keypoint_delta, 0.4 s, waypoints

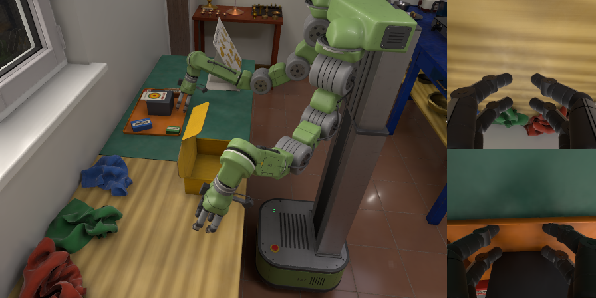R -189 852 1420, -33 95 1, -5 -1 -100, 55, tips 18 -36 147, 18 35 146, -18 35 147, -18 -36 147. L -40 718 587, -35 94 4, -11 1 -99, 23, tips 19 20 147, 18 -20 146, -18 -20 147, -18 20 146. Base. Camera 877, 1 62 78, 100 -2 0

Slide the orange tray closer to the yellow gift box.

R545504493517504506514505497t500499500i500502501m500500500r500500500 L501499500500501495501501504t500500500i500500500m500500500r500500500 B500500500
